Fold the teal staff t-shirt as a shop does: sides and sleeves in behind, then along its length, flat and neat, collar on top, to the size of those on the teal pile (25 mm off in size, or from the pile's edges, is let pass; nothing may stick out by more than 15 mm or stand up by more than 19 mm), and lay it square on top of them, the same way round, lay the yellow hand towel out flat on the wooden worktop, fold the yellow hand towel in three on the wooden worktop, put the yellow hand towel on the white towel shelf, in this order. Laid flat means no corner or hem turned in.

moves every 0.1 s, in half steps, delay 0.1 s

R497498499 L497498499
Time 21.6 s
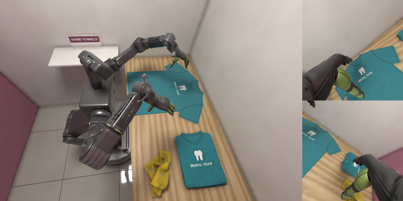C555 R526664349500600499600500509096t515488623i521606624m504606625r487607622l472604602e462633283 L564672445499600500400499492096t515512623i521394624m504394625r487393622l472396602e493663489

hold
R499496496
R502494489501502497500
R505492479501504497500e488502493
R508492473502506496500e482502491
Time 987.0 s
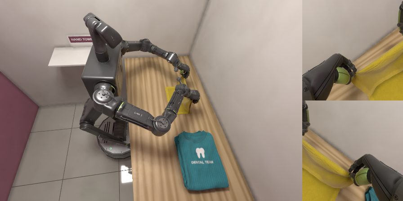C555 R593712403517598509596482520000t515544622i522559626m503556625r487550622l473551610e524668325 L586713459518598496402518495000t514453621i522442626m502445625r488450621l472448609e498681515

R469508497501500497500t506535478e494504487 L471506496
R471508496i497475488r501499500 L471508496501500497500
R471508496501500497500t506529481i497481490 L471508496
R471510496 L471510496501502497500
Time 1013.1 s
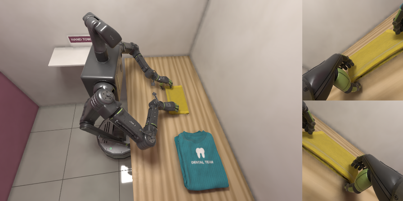C555 R562745400529595511593469519059t515510625i521584625m504584625r488584622l472586609e509692316 L554747457531595497405531495058t515490624i521417625m504416625r487416622l472414609e474695521

R494490499499500506500 L496490498500500507500
R496490498500500507500e512484499 L496490498499500506500
R496490498498500508500 L494490499499500506500
R497488499497500507500 L497488499500500507500
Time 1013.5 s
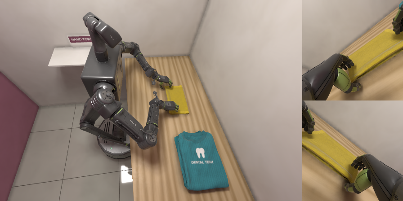C555 R561744400525596511594473519059t515510625i521583625m504584625r488584622l472586609e511689316 L553745456527596496404527495058t515490624i521417625m504416625r487416622l472414609e475694522

R497488499 L499488498
R499488498499500503500 L499488498501500504500
R499486498499502506500 L497484499501502504500
R502480499499504506500 L500480500499502506500
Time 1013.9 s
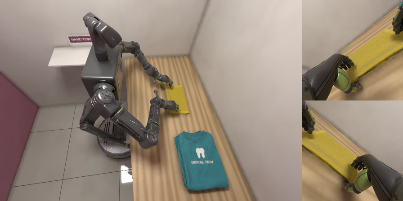C555 R561742400521597509595477519059t515510625i521583625m504584625r488584622l472586609e512688316 L553743456523597496403522495058t515490624i521417625m504416625r487416622l472414609e477692522

R503476501500504507500 L503476501500502507500
R503474501498502508500 L504474499501502509500
R504472499497502507500 L504472499501500509500
R504472499497502507500 L503472498500500507500
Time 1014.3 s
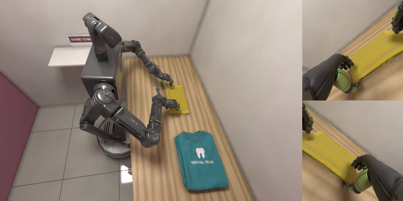C555 R561737400516598508597483517059t515510625i521583625m504584625r488584622l472586609e514685317 L554738457517598496401517497058t515490624i521417625m504416625r487416622l472414609e480689523

R504472499497502507500 L503474498502502506500
R507474500499502506500 L506474498501502504500
R507476500498502504500 L507476500501502504500
R504480499498502504500 L506480498
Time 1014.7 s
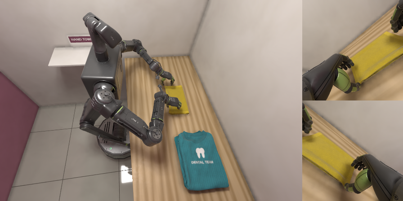C555 R563732400511599506598488516059t515510625i521583625m504584625r488584622l472586609e517681318 L555733457513599496401512498058t515490624i521417625m504416625r487416622l472414609e482687523

R504484499 L504484499501500502500
R503490498 L502488499501500502500
R502494499
R499496498 L499496498
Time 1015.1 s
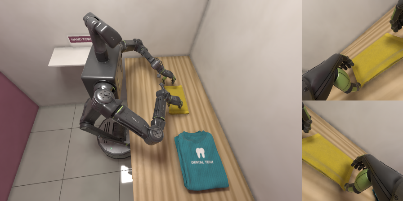C555 R564729400510599505598489515059t515510625i521583625m504584625r488584622l472586609e517680318 L556730457511599497401511498058t515490624i521417625m504416625r487416622l472414609e484686523

hold
hold
R499506498 L500504500
R499512498e503500505 L502512499e503498498
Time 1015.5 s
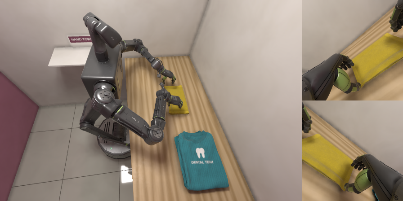C555 R564729400510599505598489515059t515510625i521583625m504584625r488584622l472586609e517680318 L557730457511599497401511498058t515490624i521417625m504416625r487416622l472414609e484686523

R500520500500502500500 L501520497
R501524502 L502524499
R498532501 L501532497
R500536500 L503536498500498500500
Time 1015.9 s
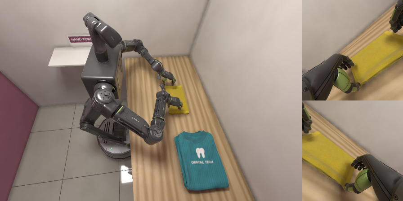C555 R565736400510599505598489514059t515510625i521583625m504584625r488584622l472586609e517683320 L557738457511599497401511498058t515490624i521417625m504416625r487416622l472414609e484688522

R500538500499502498500 L502538496
R500538500 L503538498501498497500
R500534500 L503534498
R500528500 L502528496
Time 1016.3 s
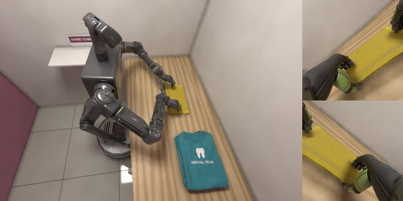C555 R565745401511599504598489514059t515510625i521583625m504584625r488584622l472586609e515687321 L559746456512599497401512497058t515490624i521417625m504416625r487416622l472414609e483692520

R498520501e499506506 L501522497
R499514498e501502504 L500514500
R500506500e499502503
Re498502501 L498500497
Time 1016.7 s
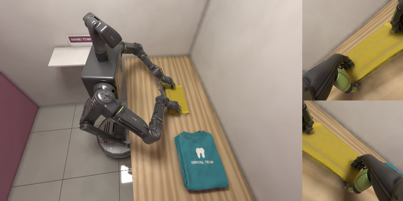C555 R565748401511599504598489514059t515510625i521583625m504584625r488584622l472586609e515688322 L559749456512599497401512497058t515490624i521417625m504416625r487416622l472414609e482693519

L498498497
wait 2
R498500497 L499500498
R499502498 L499502498
R499504498 L497504499
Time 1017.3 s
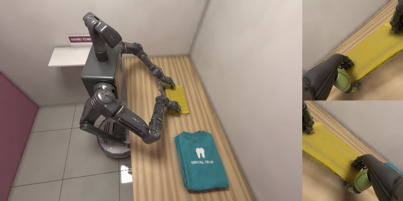C555 R565748401511599504598489514059t515510625i521583625m504584625r488584622l472586609e515689322 L559749456512599497401512497058t515490624i521417625m504416625r487416622l472414609e482694518

R497504499 L497504499
R497506499 L499506498
R499506498 L499506498
R499504498502500499500 L499504498
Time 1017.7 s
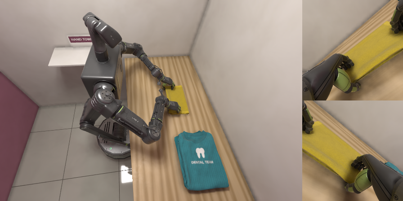C555 R565749401511599504598489513059t515510625i521583625m504584625r488584622l472586609e514689323 L559751456512599497401512497058t515490624i521417625m504416625r487416622l472414609e482694518

R497504499 L499504498
L499504498
R497504499i500500501m500500501 L497504499
Lr500500499
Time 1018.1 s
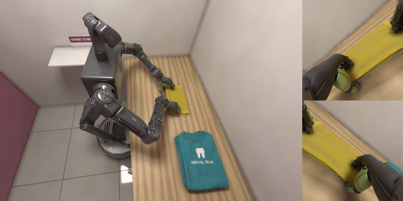C555 R565750401512599505598488513059t515510625i521583625m504584625r488584622l472586609e514690323 L559751456512599497401512497058t515490624i521417625m504416625r487416622l472414609e482694518

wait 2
R499506498t500506500i500498500m500498500r500494500l500494500 Lt500496500i500502500m500501500r500506500l500506500
Rt501518498i500492499m500495499 L499506498t501489500i500506500m500503500
R496506498500500500500t502533493i500484497m500491498 Lt501479497i500511499m500506499
R496504498t503541486i500476495m500486497r500495500l500496500 L497504499t503465492i500518498m500510499r500503500l500502500
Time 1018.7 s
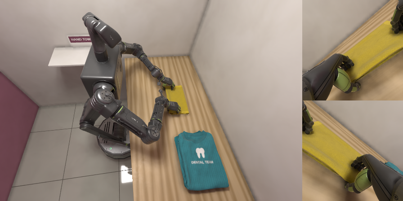C555 R566750401512599505598487513038t516526623i521577625m504580624r488579622l472580609e514690323 L559751456512599497401512497047t516481624i521420625m504418625r487421621l472420609e482695518

R496504498t502529490i500480496m500486498r500492500l500493500 Lt503468490i500520497m500512498r500505500l500504500
R496504498500500500500t500509497i500488498m500489499r500490500l500490500 L494504499500500500500t501482495i500515498m500511499r500507500l500507500
Rt500500501i500493499m500494500r500494500l500493500 Lt499499501i500508499r500509500l500509500
R493506497t499490504i500499500m500500501r500499500l501500500 Lt498506504i500505500m500505501r500508500l500508500
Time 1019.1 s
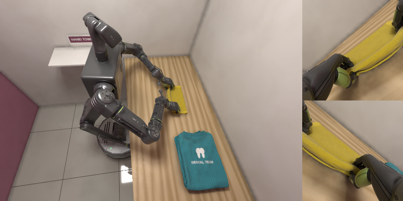C555 R566750401513599505598486513008t517545617i521567624m504569623r488571622l472572609e514690323 L559751456513599497401513497013t518457618i521432624m504428624r487427621l472425609e482695518

R494506499500500500500t498480506i500505501m500504501r500503500l500504500 Lt499506503i500504500r500505500
Rt498478506i500507502m500505502r500504500l500505500 L496506501500500500500t499510503i500499500m500500501r500500501l500499500
Rt498483504i500505502m500503502r500501500l500501500 Lt499513503i500496501r500497500l500496500
R498506497500500500500t499493501i500504501 Lt499514503i500495501m500498501r500496500l500495500
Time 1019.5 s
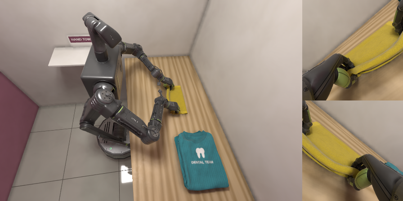C555 R565750401514599505598486513030t516525624i521570625m504571624r488572621l472575609e514690323 L559751456514599497401514497020t516466622i521433624m504430625r487432622l472430610e482695518

Rt500505500i500501500r500495500l500494500 Lt499507502i500498501m500501501r500499500l500499500
R499506498t501513498i500496499m500499500 Li500498501m500502501
Rt501521495i500492498m500497499 Lm500503501
R499506498500500500500t502522493i500489498m500496499r500497500l500498500
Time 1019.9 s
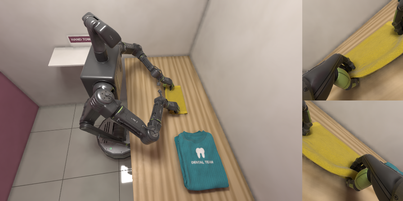C555 R565750401515599505598485514025t516529624i521570625m504570624r488569622l472570609e513691323 L559751456514599497401514497030t515476625i521432625m504429625r487430622l472428610e482695518

Rt501511497i500493499r500497500l500498500 Lt500500499r500499500
Rt500501501i500497500r500497500l500497500 Li500497501m500502500
Rt499495502i500499500m500499501r500497500
Rt499495502r500496500l500497500 Li500496500
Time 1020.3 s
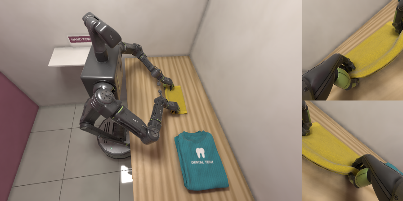C555 R566750401515599505598484514012t517540621i521565624m504568624r488567622l472567609e513691323 L559751456514599497401514497030t515476624i521432625m504430626r487431621l472428610e482695518

Rt499495501i500499500 Li500496500
Rt499495502i500500501
Rm500500501 Lm500502500r500499500
Rt500496501
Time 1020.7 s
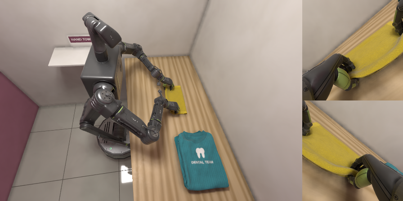C555 R566750401516599505598484514017t515534623i521565625m504567624r487565622l472565609e513691323 L559751456514599497401514497031t515476624i521431625m504430626r487431621l472428610e482695518

Rt500498500r500497500l500499500
Rt500499500m500499500l500498500 Lt500499501i500499501r500501501l500502500
R495506496t500499500r500498500l500499500 Lt500492499i500503500m500504499r500505500l500506500
Rt500498500r500500499l500502500 Lt502479495i500510498m500507498
R496506498t500497501m500498501r500502499l500504500 L494506499501498502500t504465486i499519494m500512496r500506500l500506500
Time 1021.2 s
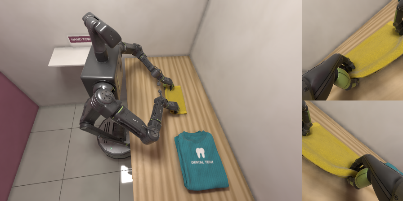C555 R566750401516599505598484514020t515531624i521565625m504567625r487564622l472564609e513691322 L559751456514599497401514497026t515472624i521432625m504431625r487432622l472431610e482695518

R496504498t500499501i500498500m500499501r500500499l500502500 Lt504465483i499521492m500513496r500505500
Rt500506499i500497499m500499500r500497500l500498500 L494504499t503475486i499518493m500512496r500504500l500504500
Rt502519494i500490497m500496498r500496500l500496500 Li500519493r500503500
Rt503531487i499483494m500491497r500496500l500496500 L496506501500500500500t503475486i500520492m501512496r500503500l501503500
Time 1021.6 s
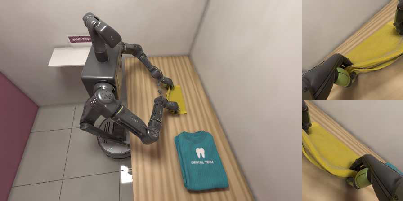C555 R566750401515599505598484514014t515535623i521563625m504566625r487563622l472564609e513691322 L559751456514599497401514497005t517457620i520437624m504436624r487438622l472437610e482695518

Rt504533483i499480493m500490497 Lt503475486i500521492m501513496r500504500
R495506496500502500500t504530483i499480492m500490497r500498500 Lt503474485i500522492l500502500
R495506496t504530483i499479492r500498500l500499500 Lm500513496l500502500
Rt504531482i499478492m501490497r500497500l500498500 Lt503473484i499523491m500514495r500504499l500502500
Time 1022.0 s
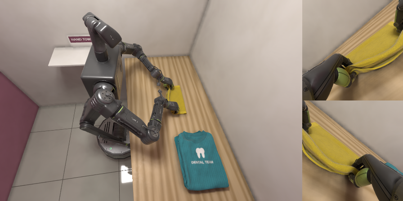C555 R566750401516599506598483513005t516542621i520561624m504563624r487561622l472562609e513691322 L559751456515599497401515497004t518457620i523438625m504437625r487440622l472440610e481695518

Ri499478491 L494504499t502472484l500502500
Rt505532481i500477491m501489496r500496500l500497500 Lt502471484m501514495
Ri501476490r500496500 L496506501i498523491l500501500
R497504495 Lt503471483r500503500l500501500
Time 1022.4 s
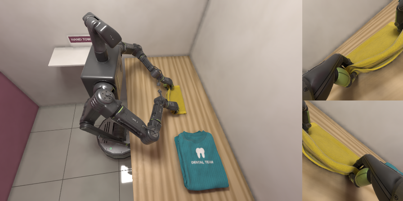C555 R566750401516599506598483513004t515542621i516561624m504562624r487560622l472560609e513691322 L559751456515599497401515497004t518457620i522438625m503438625r487442622l472441610e481695518

Rm501489496 L496506501500500500500i497524490m501514494l500502500
Lt502470482i496524490m501515494r500503500
R496506498t505533480
Rr501497499l500499500
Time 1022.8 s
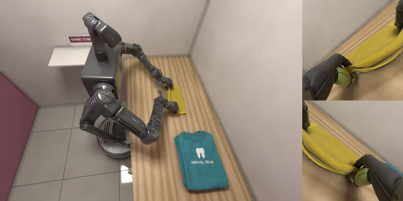C555 R566749401516599505598483513004t515542622i518561625m504562624r487559623l472559609e513691323 L559751456516599497401516497003t517457621i516438625m504439625r487444622l472443610e481695518

Rm500489496 Lt504469482
Li503525490
Ri502475490r500497499 Ll500501500
Lr501502499
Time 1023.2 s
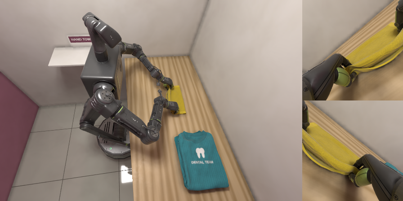C555 R566749401516599505598483513004t515542622i518561625m504562624r488558622l472558609e513691323 L559751456516599497401516497003t518457621i520438626m504439625r487444622l472443610e481695518

L496506501t502468481m500515494
Rt504534479m501488495r500497499l500499500 Li497525489r500502500
Ri498475489
Li497526489m501515494r500502500l500501500
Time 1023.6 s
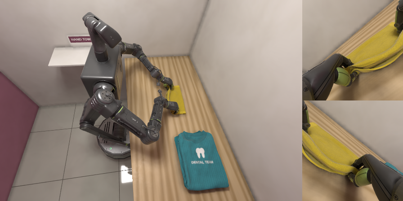C555 R566749401516599505598483513004t518542622i522561625m505561624r487557622l472557609e513691323 L559751456516599497401516497003t519457621i522438626m503440625r487445622l472444610e481695518

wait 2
Lt502467480r500502499
Lm502515493l500501500
R497502495 L494504502i499527488
R497500495500500500500 L496500501
R498496497 L497496502500498500500
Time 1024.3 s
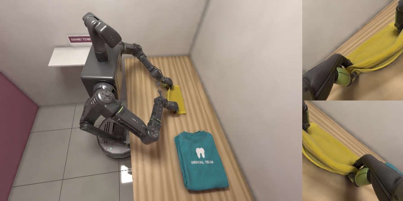C555 R565749401516599506598483513004t517542622i519561625m504561624r487557622l472557609e513691322 L559750456516599497401516497003t519457621i520439626m504440626r487447622l472446610e481695518

R499490496500500500500 L498490501
R499484496501500497500 L498486501501500497500
R501480497r500498500 L500482500
R502478499501500497500 L499480498501500497500
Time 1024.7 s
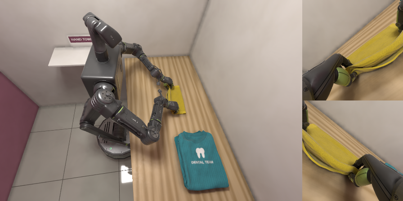C555 R566747401517598506597482513004t517542622i519561625m505561624r487556622l472557609e513690321 L559748456518598497402517497003t518457621i519439626m505441626r487447621l472446610e481694519

R502480499 L500478500
R501484497501500497500 L500482500501498497500
R499486498 L500484500
R499488498 L499488498
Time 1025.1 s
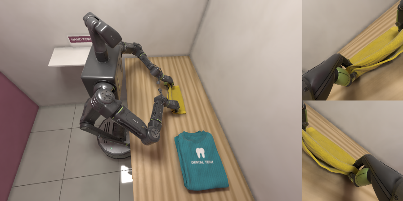C555 R566744401519598506597480513004t517542622i519561626m505561624r487555622l472557609e514689321 L560745456519598497402519496002t518457621i519438626m505441626r487447621l472446610e481694519

R499490498 L500490500
hold
hold
R502490499501500497500 L502490499501500497500
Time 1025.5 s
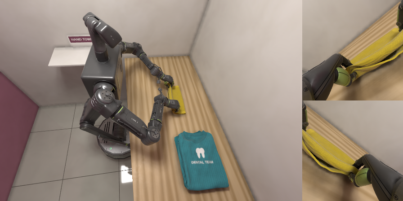C555 R566742401519598506597480513004t517542622i519561626m505561624r487555622l472557609e514689321 L560744457519598497402519496002t518457621i519438626m505441626r487447621l472446610e481693519

R507482500502500496500 L507480500499500496500
R513472498501500494500 L512470499498500494500
R516462499503500493500e509482496 L514462500500502493500
R522454500504498492500e511476495 L520454501499502491500
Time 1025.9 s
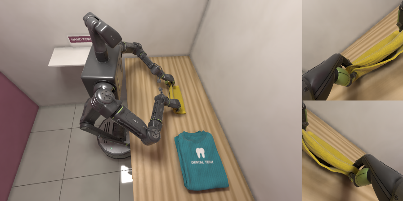C555 R569737401523597507596476513004t517542622i519561626m505561625r487555622l472557609e515686320 L563738457523597497403523497002t518457621i519438626m505441626r487447621l472446610e482692520

R523450499503498491500 L524448503499500491500
R526446499502500489500 L527446501500500490500r500501500
R526446499502502492500 L526446499500502490500
R529444497502502492500 L529444500499502488500
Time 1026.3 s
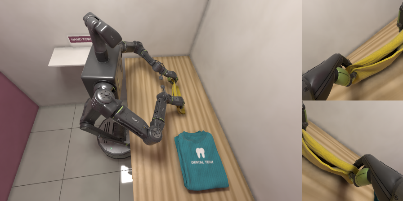C555 R575727401529595509595470513004t517543622i519561626m505561625r487555622l472557609e517682319 L569728457529595496404529497002t519457621i519438626m505441626r487448621l472446610e484689520

R530446494500502490500t504534480 L529446497499502491500e522482500
R529446492502502489500e509476496 L532448493499502491500
R525448490503500491500m500488495e508472494 L530446491500500490500
R521446488502500492500 L524446489502500492500
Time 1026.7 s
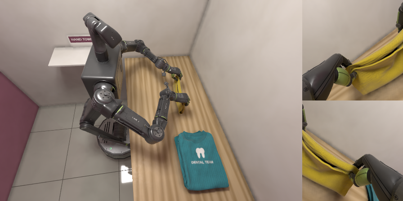C555 R582715400536593510592463512003t517543622i519562626m504561625r487555622l472557609e519677318 L576717457536593495407536498002t519456621i519438626m505441626r487448621l472446610e489686520

R515446487500502493500i500473488 L518446488502502492500
R513446487500502493500l501499500 L518446488500502493500
R511446485501502494500 L516444484498502494500
R511446480501502494500t503534479m501487494r500498499 L514446481499502496500
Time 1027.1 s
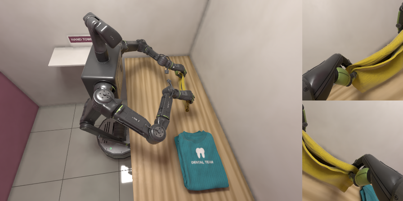C555 R586703397540591510590459511003t519543622i524561626m504561625r487555622l473556609e519672317 L582704454542591494409542500002t519456621i519438626m505441626r487448621l472446610e494683518

R511444478501502494500e500472483 L514446478501502494500
R510446476501502494500e499470481 L515444475501502494500
R509446474501502494500 L514444474501502494500
R507444471501502494500 L512444472499502496500
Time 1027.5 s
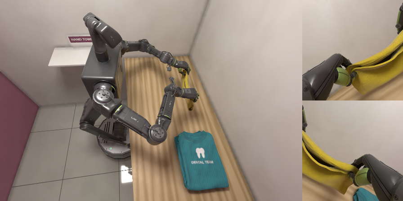C555 R589693393544589510589455509003t519544622i524562626m504561625r487554621l473556609e519666313 L585694449544589494410545501002t519456621i519438626m505441626r487448621l472446610e500681514

R507446468501502494500 L511446470498500494500e531480479
R506446467501502494500 L509446467500502493500
R505446465499502496500 L506446467
R503452469499502496500 L505450468499502496500
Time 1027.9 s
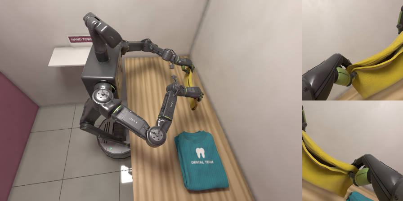C555 R591681386547588510587452507003t519544622i524562626m504561625r487554621l473556609e517661308 L588682443548587493412548502002t519456621i519438626m505441626r487448621l472446610e507676509

R502458472 L502458472
R500468478501500497500 L501468480501500497500
R500476486 L500476486501500497500
R498486494501500497500 L497486492
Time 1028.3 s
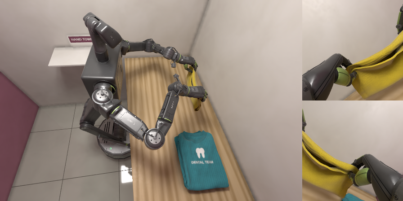C555 R591673380549587509586450507003t519544622i524562626m504562625r487554621l473556609e516658305 L589674437550586493414550503002t519456621i519438626m505441626r487448621l472446610e511674505

hold
hold
hold
hold
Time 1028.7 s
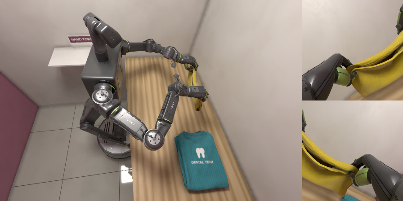C555 R592672380550586509586449507003t519544622i524562626m504562625r487554621l473556609e515658305 L589673437550586493414550503002t519456621i519438626m505441626r487448621l472446610e511674504

hold
R498500501
L498500501
hold
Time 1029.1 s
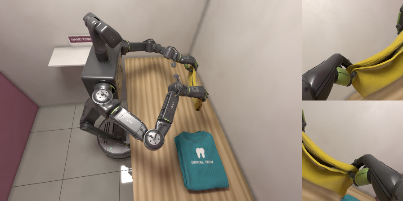C555 R592672380550586509586450507003t519544622i524562626m504562625r487554621l473556609e515659305 L589673436550586493414550503002t519456621i519438626m505441626r487448621l472446610e511674504

hold
hold
hold
hold
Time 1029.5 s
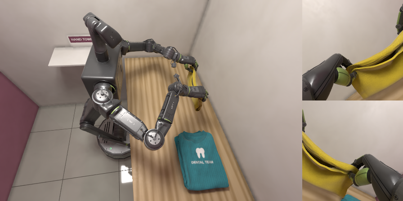C555 R592672380550586509586450507003t519544622i524562626m504562625r487554621l473556609e515659305 L589674437550586493414550503002t519456621i519438626m505441626r487448621l472446610e511674504

hold
hold
B499500503
B497500509
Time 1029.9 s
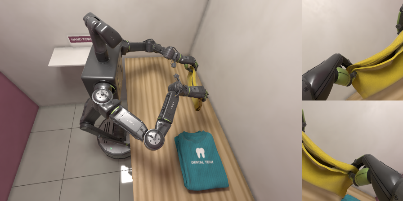C555 R592672380550586509586450507003t519544622i524562626m504562625r487554621l473556609e516659305 L589674437550586493414550503002t519456621i519438626m505441626r487448621l472446610e510674505

R496496501 B495500516
B493501522
B490501528
B488501534
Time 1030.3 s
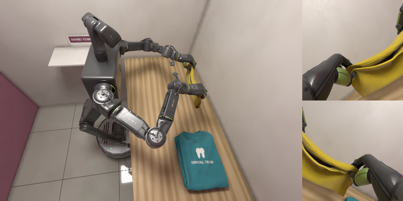C555 R590672389549586512586450511003t519544622i524562626m504562625r487554621l473556609e519659310 L585674445550586496414550498002t519456621i519438626m505440626r487448621l472446610e501674509

L496496501 B486500540
B485500546
B483501551
B481501556
